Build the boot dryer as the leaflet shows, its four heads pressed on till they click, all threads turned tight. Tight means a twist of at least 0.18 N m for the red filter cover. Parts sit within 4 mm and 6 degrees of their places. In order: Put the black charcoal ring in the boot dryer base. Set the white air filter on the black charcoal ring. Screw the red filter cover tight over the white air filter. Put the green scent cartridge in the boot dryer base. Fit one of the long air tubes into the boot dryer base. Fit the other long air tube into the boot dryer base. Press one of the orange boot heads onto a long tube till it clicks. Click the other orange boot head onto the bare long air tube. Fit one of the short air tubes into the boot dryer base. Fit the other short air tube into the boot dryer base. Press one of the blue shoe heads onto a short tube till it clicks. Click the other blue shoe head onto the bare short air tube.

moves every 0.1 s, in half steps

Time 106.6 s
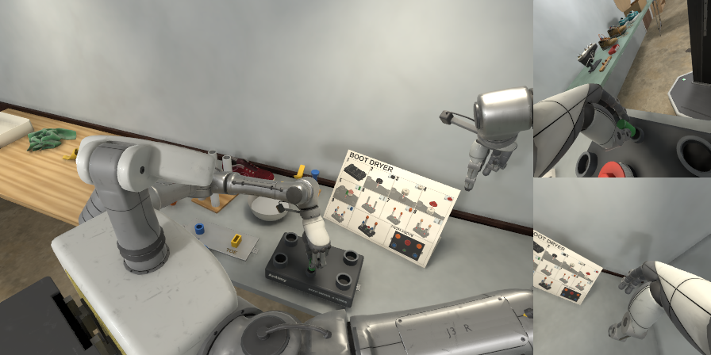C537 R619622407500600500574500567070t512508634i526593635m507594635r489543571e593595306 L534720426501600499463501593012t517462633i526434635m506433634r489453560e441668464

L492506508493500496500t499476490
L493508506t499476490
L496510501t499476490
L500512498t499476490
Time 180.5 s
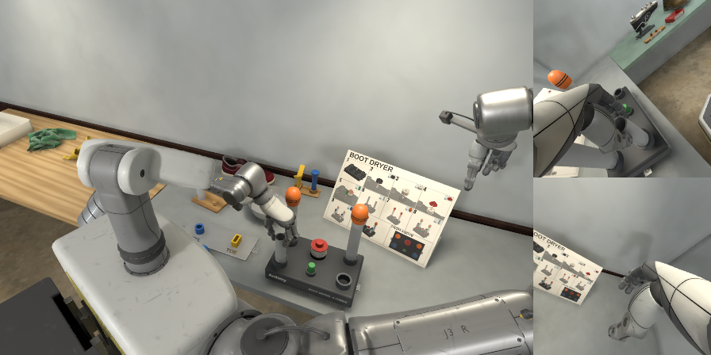C537 R619622407500600500574500567070t512508634i526593635m507594635r489543571e593596306 L508707436501600501410501545027t515471634i526428635m507426635r489453560e401658472

L498516499t501477493
L498514499t501477493
L500512498t501477493
L500508498t501477493
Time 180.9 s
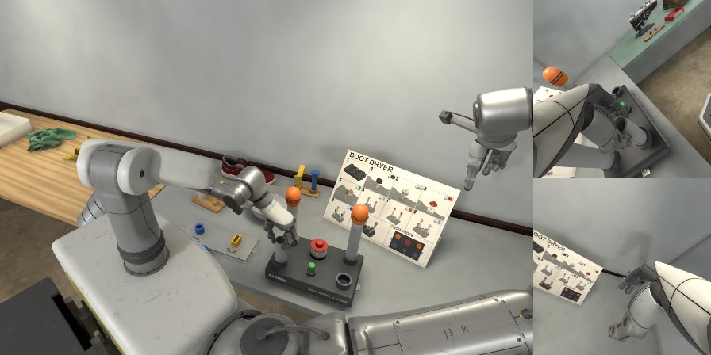C537 R619622407500600500574500567070t512508634i526593635m507594635r489543571e593596306 L508710436502600501411501545027t515471634i525428635m507426635r489453560e401660471

L498504499t501477493
Lt501477493
Lt501477493
Lt501477493
L498502499t500488497i499506498m500506498
L498500499t500499500i500500501m500501500
Lt500501500i500499500m500499500
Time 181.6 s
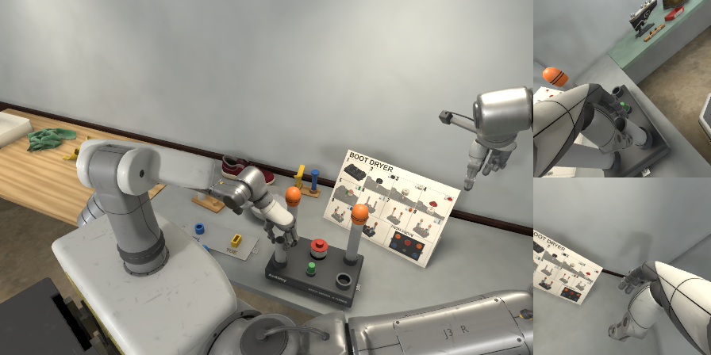C537 R619622407500600500574500567070t512508634i526593635m507594635r489543571e593596306 L508710436502600501410501545030t515473634i526427636m507426635r489453560e401660471

L498498499i500499500
Lt500500499m500499500
Lt500501500i500499500m500499500
Lt499505500i500495500m500495500
Lt499508500i500491500m500491500r500502505
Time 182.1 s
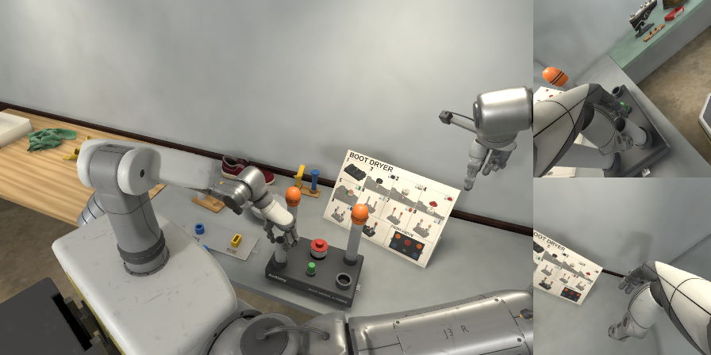C537 R619622407500600500574500567070t512508634i526593635m507594635r489543571e593596306 L508710436501600501410501545037t514476634i526424636m507422635r489453560e401660471

Lt499508500i500490500m500491500
Li500494500m500496500r500501506
Lr500501506
L498488499r500501505
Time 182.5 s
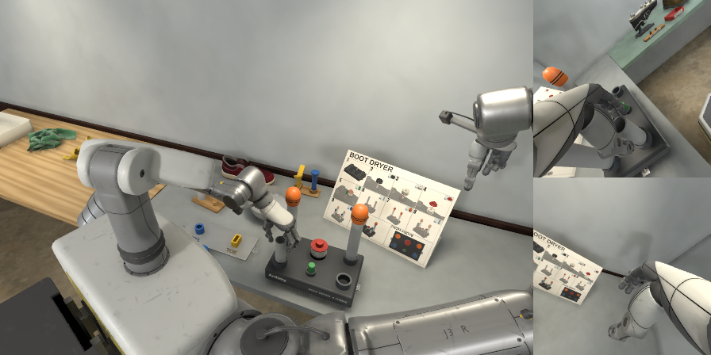C537 R619622407500600500574500567070t512508634i526593635m507594635r489543571e593596306 L508710436501600501410501545050t513482634i526416636m507415635r489455568e401660471

L498470499r500502504
L498460500r500501502
L496458501
L488460509
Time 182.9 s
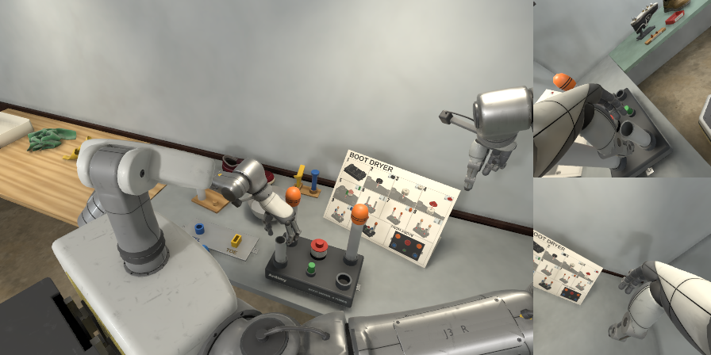C537 R619622407500600500574500567070t512508634i526593635m507594635r489543571e593596306 L507702437502600501411501545051t513483634i526416636m507416635r489457571e401655473

L479466522
L466472537
L451478553
L440484564
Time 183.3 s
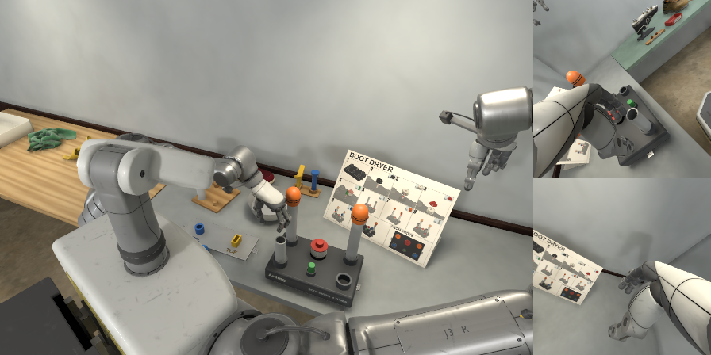C537 R619622407500600500574500567070t512508634i526593635m507594635r489543571e592596306 L499697446502600501411501545051t513483634i526416636m507416635r489457571e392646473

L431490573499500502500
L429496579
L429500581
L429504579
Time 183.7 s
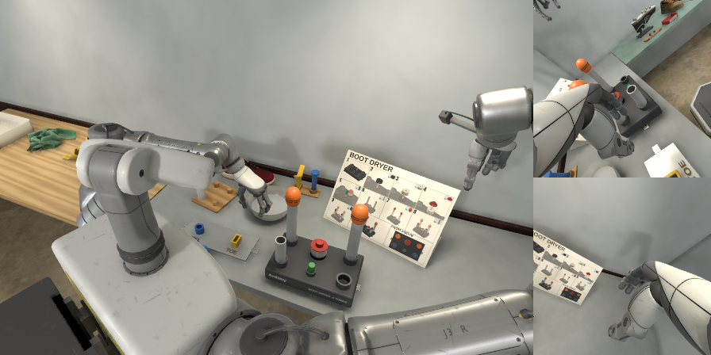C537 R619622407500600500574500567070t512508634i526593635m507594635r489543571e593596306 L484696464501600501411501545051t513483634i526416636m507416635r489457571e377636470

L429502581
L429504581
L431506581499500502500
L434508582
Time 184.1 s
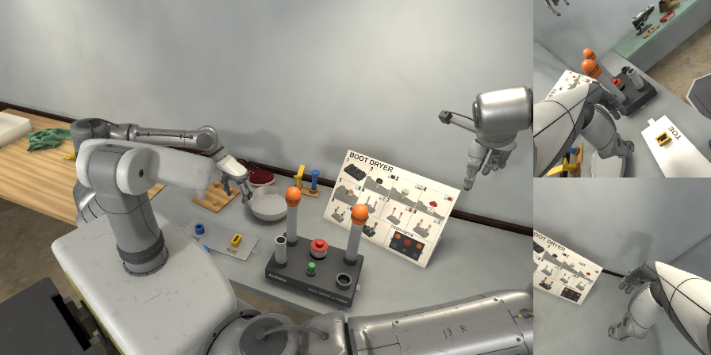C537 R619622407500600500574500567070t512508634i526593635m507594635r489543571e593596306 L469698482501600500411501545051t513483634i526416636m507416635r489457571e368630466

L434512582e493492496
L433514580
L433514578
L433516580
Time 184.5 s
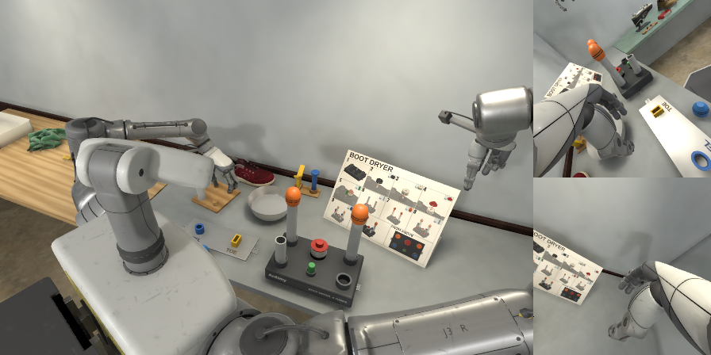C537 R619622407500600500574500567070t512508634i526593635m507594635r489543571e593596306 L454701500501600499411501545051t513483634i526416636m507416635r489457571e365629464

L431516581
L433518578
L433518578
L435520578e531526515
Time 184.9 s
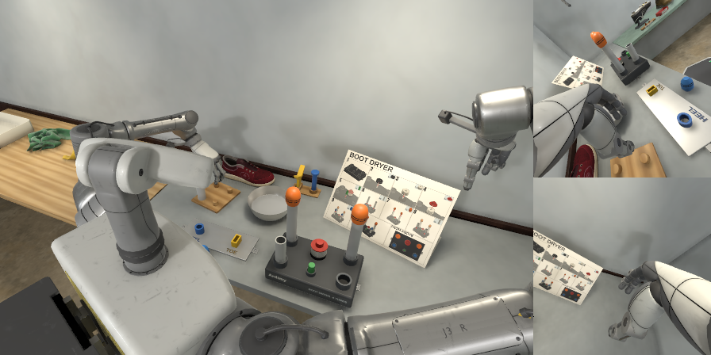C537 R619622407500600500574500567070t512508634i526593635m507594635r489543571e593596306 L439705518501600499411501545051t513483634i526416636m507416635r489457571e367633465

L435520578e542526520
L442518572503500503500
L449518560
L460518545
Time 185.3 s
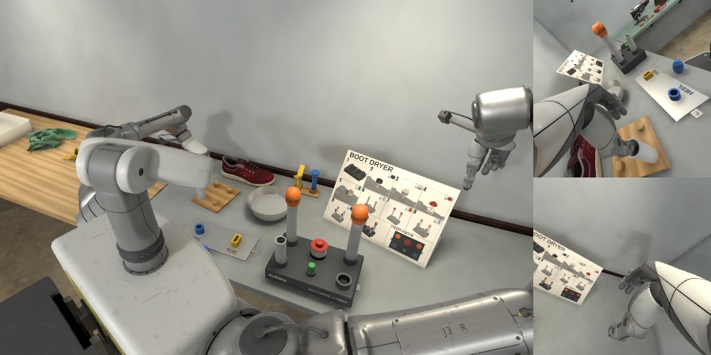C537 R619622407500600500574500567070t512508634i526593635m507594635r489543571e593596306 L427710533501600499410501545051t513483634i526416636m507416635r489457571e375639469

L473512531
L485508516
L497502503
L500498498
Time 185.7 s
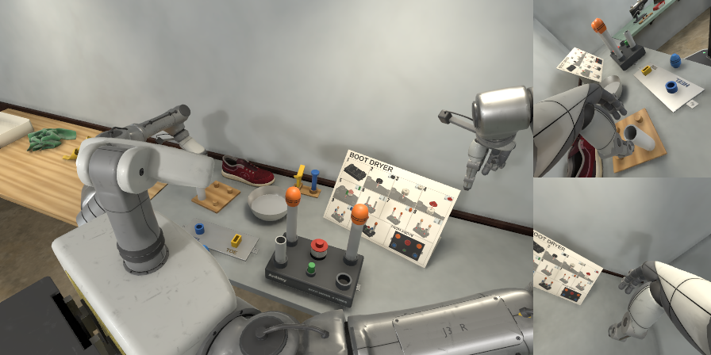C537 R619622407500600500574500567070t512508634i526593635m507594635r489543571e593596306 L424712537500600500411500545051t513483634i526416636m507416635r489457571e380642470

hold
hold
hold
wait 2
L503496495
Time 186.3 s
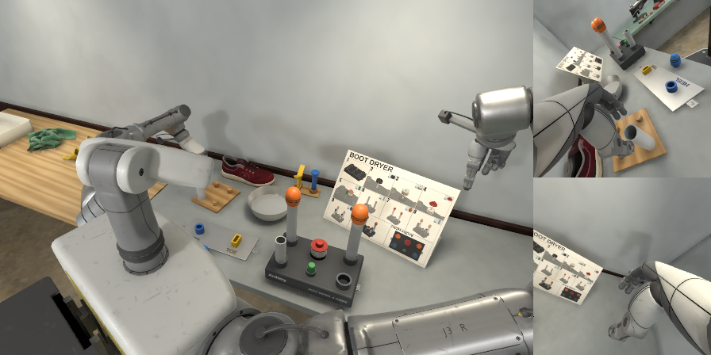C537 R619622407500600500574500567070t512508634i526593635m507594635r489543571e593596306 L424712537500600500411500545051t513483634i526416636m507416635r489457571e380642470

hold
hold
hold
L499514496
L500530498t500498500i500502500m500502500
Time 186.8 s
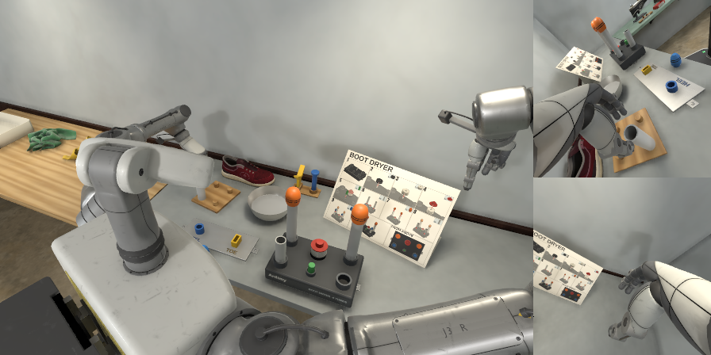C537 R619622407500600500574500567070t512508634i526593635m507594635r489543571e593596306 L424713537500600500411500545051t513483634i526416636m507416635r489457571e381642470

L500536498t501495500i500505500m500505500
L500534498t501495500i500505500m500505500
L499530496i500502499m500502499
L499520496t501489498i499505499m500505499r500500498
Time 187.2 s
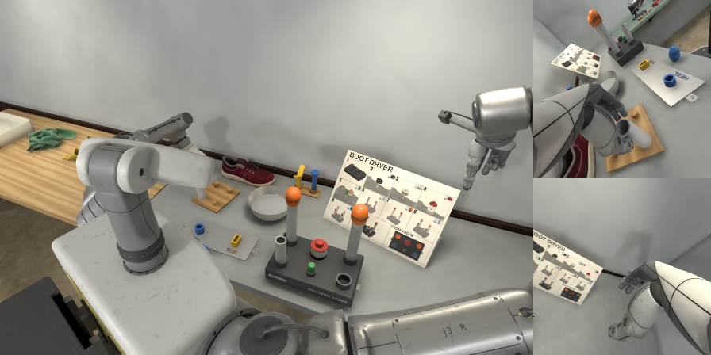C537 R619622407500600500574500567070t512508634i526593635m507594635r489543571e593596306 L424721537500600500410500545041t514478634i526421635m507420635r489457571e384647471

L501508496t500500499i500501500m500501500r500500501
Lt500493499i500504500m500504500r500500499
Lt499504501i500498501m500499501r500500501
Lt500499501i500502500m500502500
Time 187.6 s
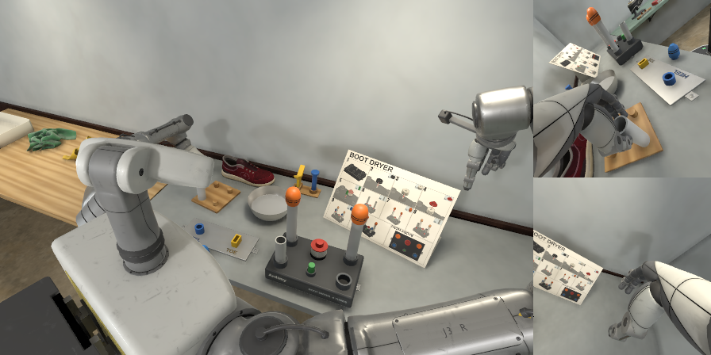C537 R619622407500600500574500567070t512508634i526593635m507594635r489543571e593596306 L424723537500600500411500545033t515473633i525424635m507423635r489457570e385648471

Lt500497501i500505500m500505500
Lt501492500i500509500m500509500
Lt501493500i500510500
Lt501492498i500501499m500502498r500500499
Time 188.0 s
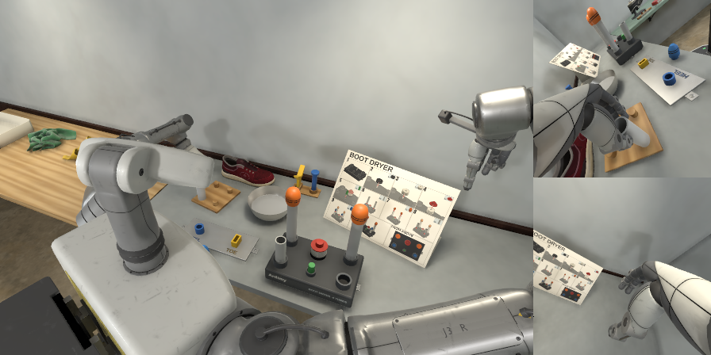C537 R619622407500600500574500567070t512508634i526593635m507594635r489543571e593596306 L424723537500600500411500545030t514474635i526429636m507427636r489457571e385648471

Lt502482495i499504498m500505497r500500497
Lt503474492i498506497m499508496
Lt502478493i498510497m499510496r500500497
Lt502478494i498513497m499513496r500500497
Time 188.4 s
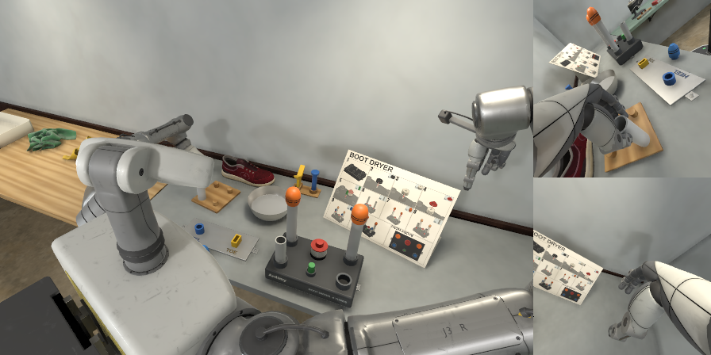C537 R619622407500600500574500567070t512508634i526593635m507594635r489543571e593596306 L424723537500600500411500545028t515470634i525426635m506425635r489457568e385648471

Lt502479494r500500497
Lt502478494r500500497
Lt502477493i499511497r500499497
Lt502477493r500499497
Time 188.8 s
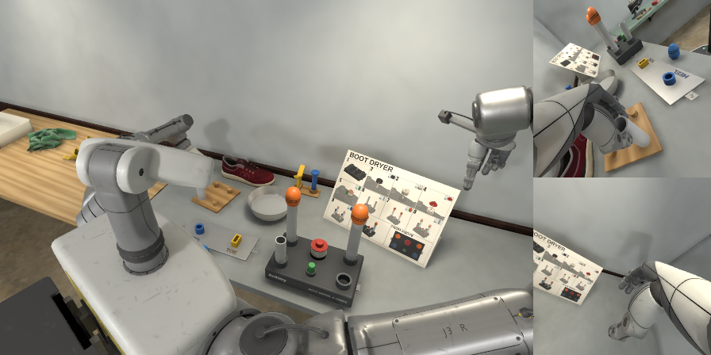C537 R619622407500600500574500567070t512508634i526593635m507594635r489543571e593596306 L424723537500600500411500545028t515471634i525428636m506427635r489456564e385648471

L501486496t502477493r500499497
L501466496t502477493r500499498
L500450494t501477493
L502444491500498498500t501477493r500498499e486468501
